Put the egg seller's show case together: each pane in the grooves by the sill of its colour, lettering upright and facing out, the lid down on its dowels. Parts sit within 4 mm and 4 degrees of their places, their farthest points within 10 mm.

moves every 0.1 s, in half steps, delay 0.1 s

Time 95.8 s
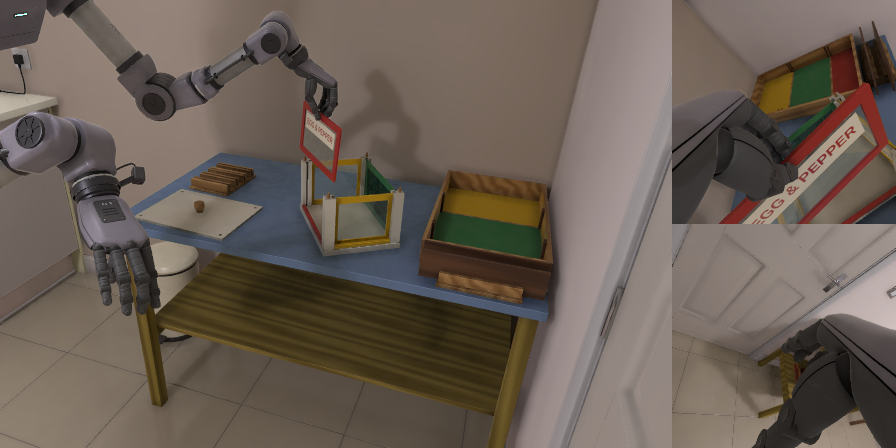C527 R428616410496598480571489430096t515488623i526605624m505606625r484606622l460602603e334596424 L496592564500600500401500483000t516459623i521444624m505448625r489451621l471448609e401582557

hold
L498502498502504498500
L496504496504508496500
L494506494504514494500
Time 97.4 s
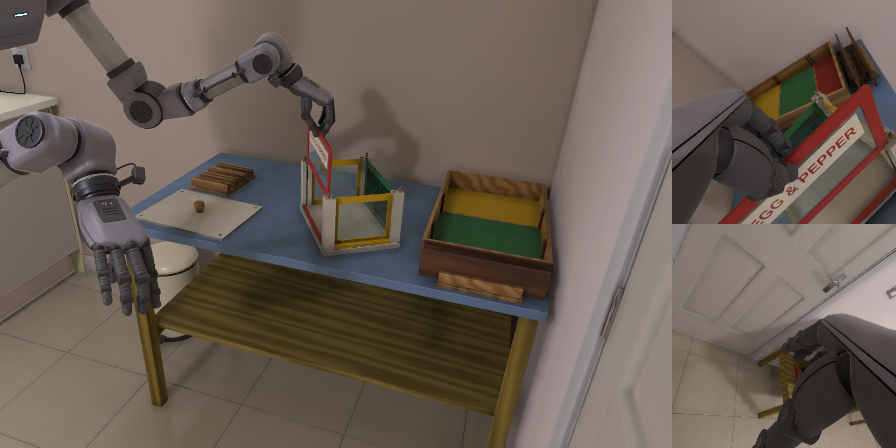C527 R428616410496598480571489430096t515488623i526605624m505606625r484606622l460602603e334596424 L495602561506600504400506498000t516459623i521444624m505448625r489451621l471448609e393586557

L498516508494500498500
hold
L500504502t503470484i498520489r500503499
hold
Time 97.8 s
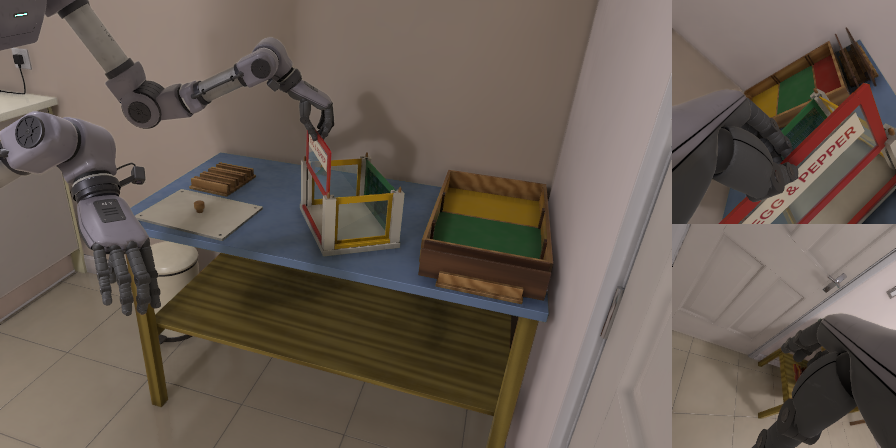C527 R428616410496598480571489430096t515488623i526605624m505606625r484606622l460602603e334596424 L495604562507600502400507498000t516459623i521444624m505448625r489451621l471448609e392587559

hold
L500514506496500500500
L499532510492500498500
L498548508
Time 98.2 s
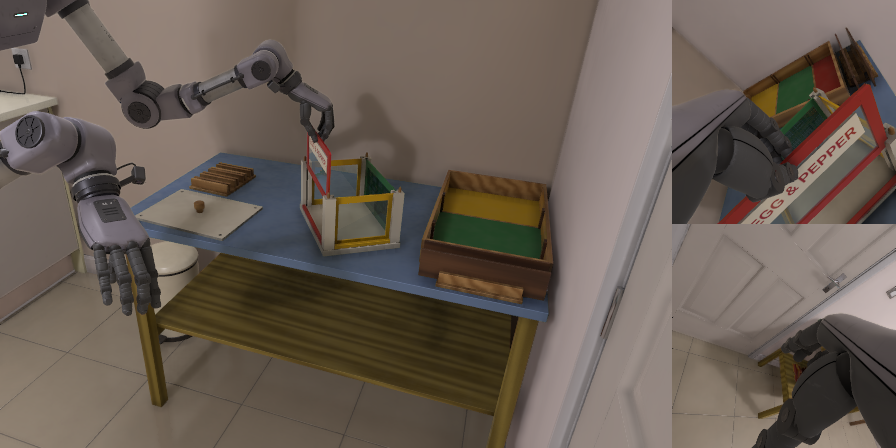C527 R428616410496598481571489430096t515488623i526605624m505606625r484606622l460602603e334596424 L495608563508600499400508498000t516459623i521444624m505448625r489451621l471448609e390588561

L500558502
L500566500
L500570500
L500566500
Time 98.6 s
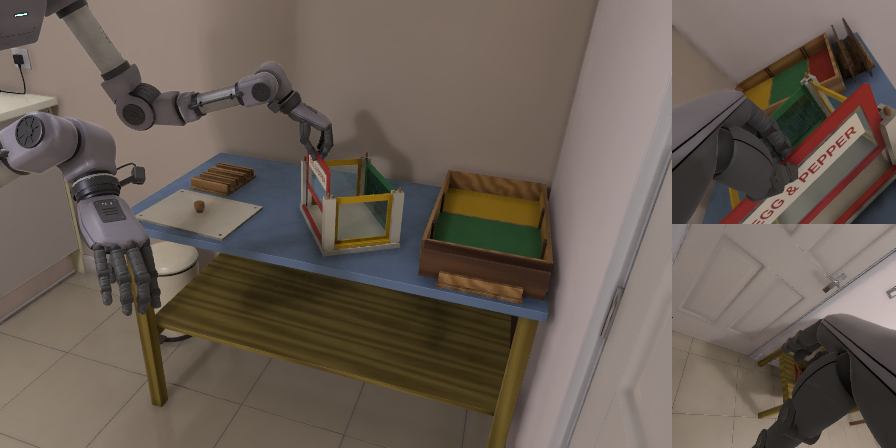C527 R428616410496598480571489430096t515488623i526605624m505606625r484606622l460602603e334596424 L494622564508600498400508497000t516459623i521444624m505448625r489451621l471448609e387589561

L500562500
L500548500
L500538500t501477490i499515493m500510495r500502499
L500526500t500492497i500505498m500503498r500501500
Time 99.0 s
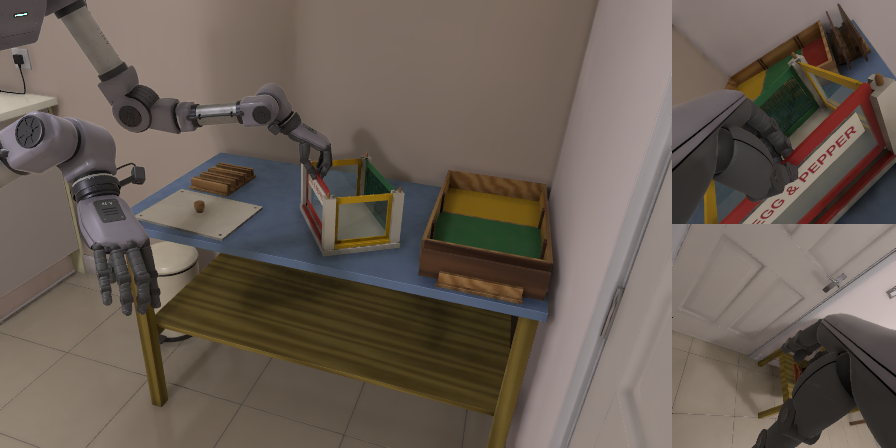C527 R428616410496598480571489430096t515488623i526605624m505606625r484606622l460602603e334596424 L494633564508600498400508497000t516459623i521444624m505448625r489451621l471448609e386590560

L500514500t500501500i500499500m500499500r500499500
L500506500l500499500
L502504500i500499500m500499500r500499500l500498500
L500502500t500500499r500499500
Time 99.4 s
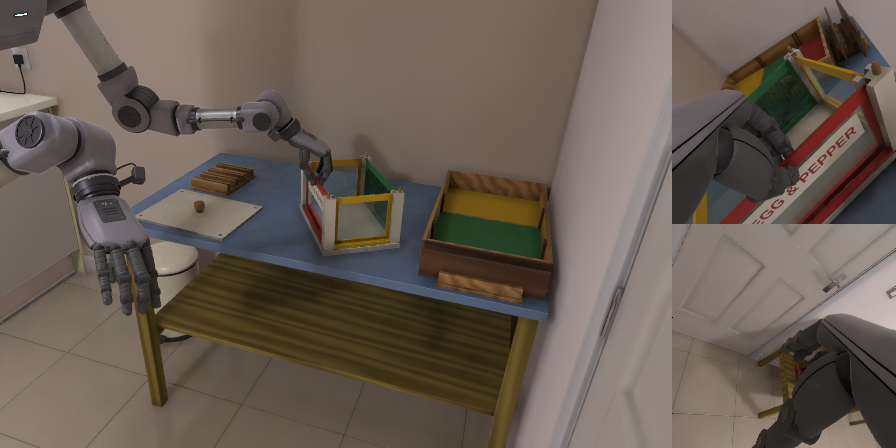C527 R428616410496598480571489430096t515488623i526605624m505606625r484606622l460602603e334596424 L495635564508600498400508497002t516461623i521442624m505446626r489449622l471448609e386590559

Lt500502500i500497500m500497500r500497500l499496500
Lt500504500i500496500m500496500r500496500l499496500
hold
L500498500m500497500r500496500l499497500
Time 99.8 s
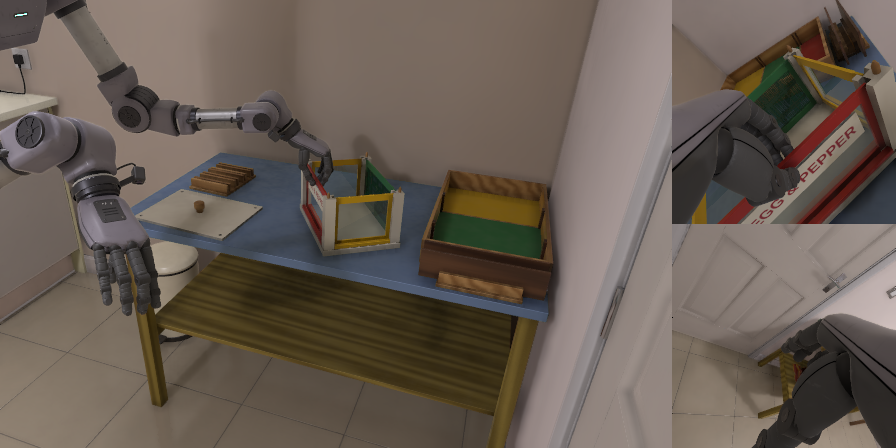C527 R428616410496598480571489430096t515488623i526605624m505606625r484606622l460602603e334596424 L494635564508600498400508497009t516465623i522439624m505442626r489446622l470443609e385590559

L500480500t499506501i501494501m500493500r499491500l498491500
L498460500500498500500t499504501i500496501m500495500l499493500
L490444503500486502500t499507501i501493501m500493500r499490500l498493500
L474438507500474502500t500508501i501492501m500493500r499491500l498492500
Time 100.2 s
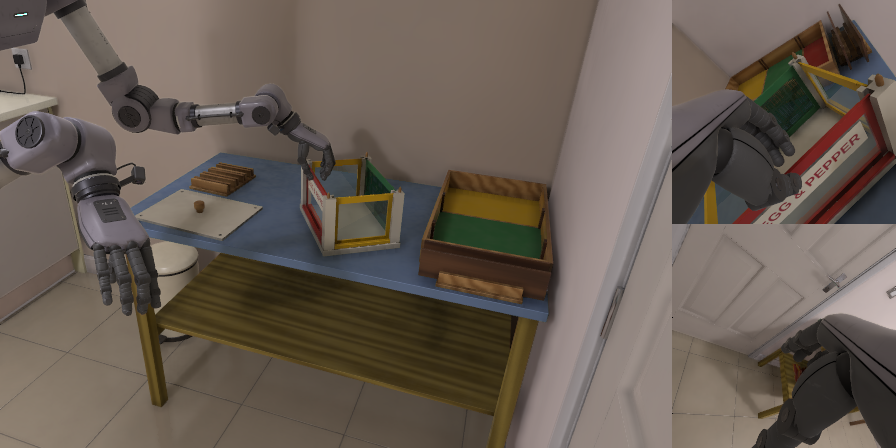C527 R428616410496598480571489430096t515488623i526605624m505606625r484606622l460602603e334596424 L494628564508600499401508493019t515470624i522434625m505436626r488437622l468435609e385590560

L449452511500468502500t500510500i501489500m500490500r499489500l498490500
L429472516500464504500t500511500i501488500m500489500r499489500l498489500
L413488519500464504500t500512500i501488500m500489500r499489500l498490500
L405496523500464504500i501493500m500492500r499492500l498493500
